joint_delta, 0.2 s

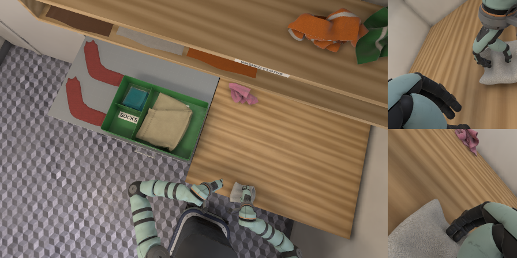R joints 50 32 -52 119 58 -119 108, 465 -58 805, 0 0 -100, 100 5 0, 37, tips 13 16 104, 17 65 105, 4 66 105. L joints 56 54 -36 129 88 -96 61, 450 107 923, 0 0 -100, -75 67 0, 18, tips 13 -24 104, 17 -55 105, 3 -55 105. Torso joints 191. Base. Camera 452 220 2073, 19 8 -98, 38 -93 0

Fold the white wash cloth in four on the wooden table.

R499500499500499501500499t500499500i500499500m500499500 L500500500500500500500499t500500500i500500500m500500500 B500500500
